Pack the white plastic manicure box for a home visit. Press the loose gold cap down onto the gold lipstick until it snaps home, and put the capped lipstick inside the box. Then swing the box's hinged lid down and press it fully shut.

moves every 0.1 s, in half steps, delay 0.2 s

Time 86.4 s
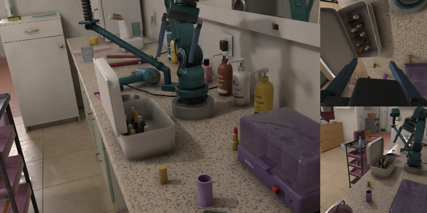C522 R506563481473592473596527495080

hold
R499506492495510496500
R494514478487526490496
R491524463479546481500
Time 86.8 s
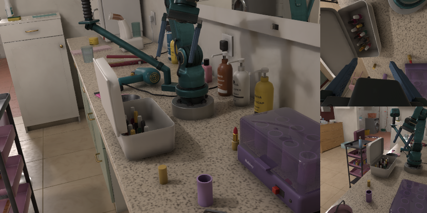C522 R506563481473592473596527494080

R487534447472564474497
R485540438468576466500
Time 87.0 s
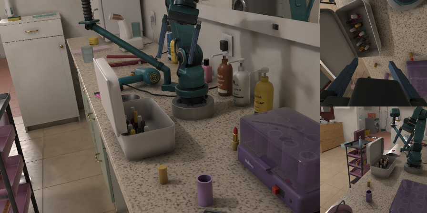C522 R505565478473592471596523484076

R482544431465582460497
R483544429464584458500
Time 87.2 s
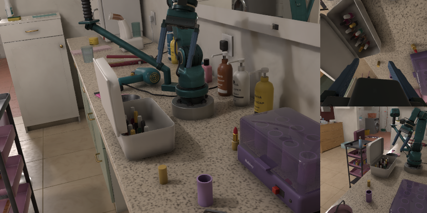C522 R504568474475592469592513464073

R482544428466586456497
R483544429467586454500
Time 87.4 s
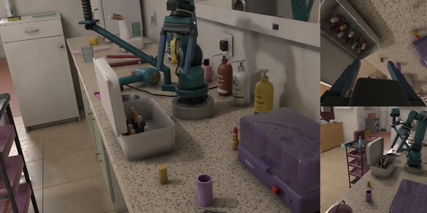C522 R502572467479591465579495439067

R483544429469584451500
R483544429470584450500
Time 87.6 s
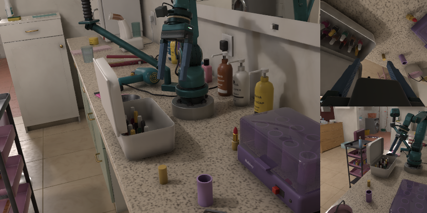C522 R501575463481591463567484427067

R483544429473584447495
R483544429476584446500
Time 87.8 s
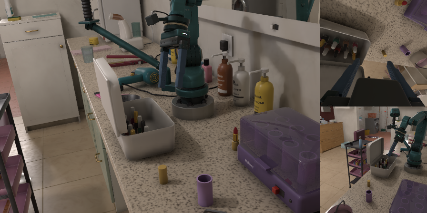C522 R500578458484590460546471416067

R485544431480582444497
R485544431481580443500
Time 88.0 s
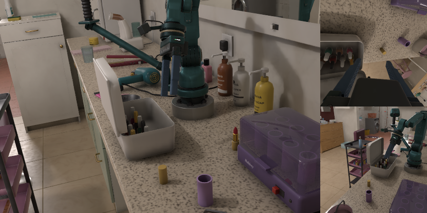C522 R499582452488589457521460411062

R484542432484580442500
R484542432486580439500
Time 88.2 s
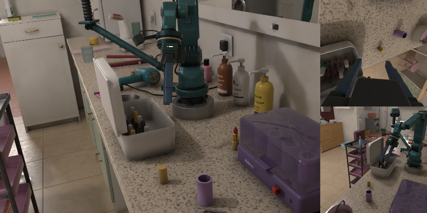C522 R498585447492589455495454411059

R484542432489580439495
R484544432493580437500
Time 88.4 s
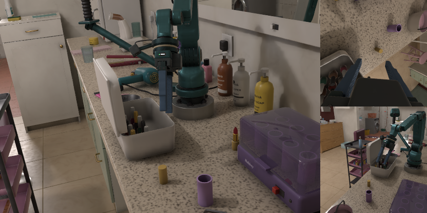C522 R497589441496588453469454417059

R484544432496578436497
R485544433499578436500
